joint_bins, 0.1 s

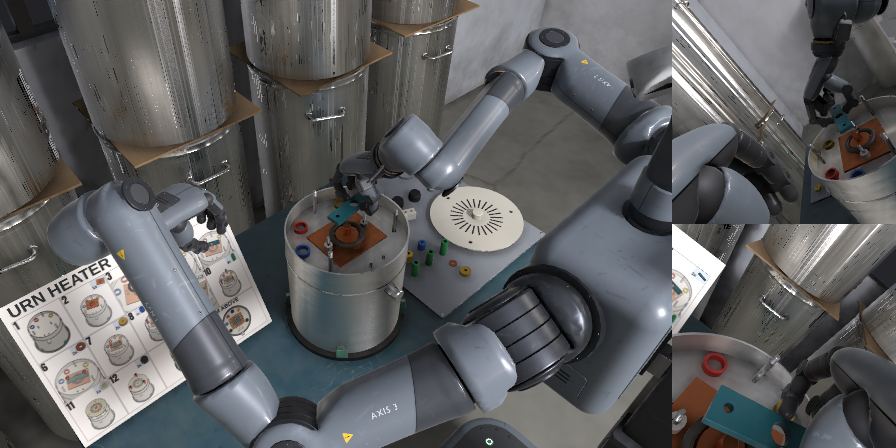R joints 93 37 -81 120 60 -92 108, 488 81 285, -1 0 -100, 100 -8 -1, 12, tips 17 26 108, 26 65 109, 6 45 63, -13 42 57. L joints 26 63 17 92 115 -99 -47, 523 367 373, 10 -33 -94, -26 90 -34, 20, tips 17 -29 123, 25 -65 125, 6 -65 124, -14 -66 121. Torso joints 621. Base. Camera -51 624 991, 52 -48 -70, -67 -74 0

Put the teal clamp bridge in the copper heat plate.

128 120 128 122 130 122 138 0 128 128 128 128 128 128 128 128 128 128 128 128 128 128 128 128 128 128 128 53 128 128 128 128 128 128 128 128 128 128 128 128 128 128 128 128
